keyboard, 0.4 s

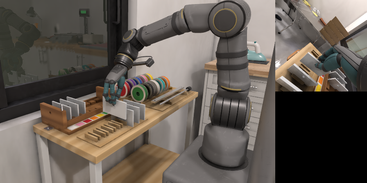R -70 245 678, -4 100 -5, -58 -7 -81, 0, tips 13 32 104, 17 44 106, 3 46 105. Base. Camera 322, 1 30 95, 100 -2 0

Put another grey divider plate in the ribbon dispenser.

> a24 r9 w23 k3 e3 j3 x1
